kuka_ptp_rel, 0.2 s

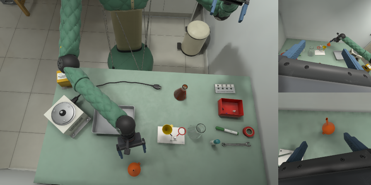R joints 62 13 -54 69 -145 75 33, 1055 -5 161, 54 9 -84, 17 -99 0, 110. L joints 11 49 36 143 -106 76 14, 551 434 541, 90 -38 -24, -38 -92 3, 110. Torso joints 784. Camera 1094 29 1149, -35 2 -94, 8 100 -1

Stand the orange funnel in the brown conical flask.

R: PTP_REL {A1 0.48, A2 -0.56, A3 0.01, A4 -1.95, A5 0.23, A6 -0.92, A7 -0.83}
